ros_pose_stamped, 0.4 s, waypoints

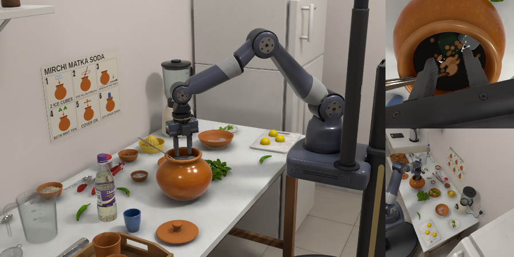R 486 371 169, -1 0 -100, -65 -76 0, 37. Base. Camera -329 1737 817, 46 -82 -33, -87 -48 -3
pose: {position: {x: 0.4857, y: 0.3712, z: 0.1685}, orientation: {x: 0.939, y: -0.344, z: -0.003, w: 0.001}}
gripper: {position: 0.0372}
base: {forward: 0.0000, left: 0.0000, turn_left: 0.000}

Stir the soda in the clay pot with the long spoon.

pose: {position: {x: 0.4882, y: 0.3723, z: 0.2135}, orientation: {x: 0.953, y: -0.304, z: 0.010, w: -0.009}}
base: {forward: 0.0000, left: 0.0001, turn_left: 0.000}
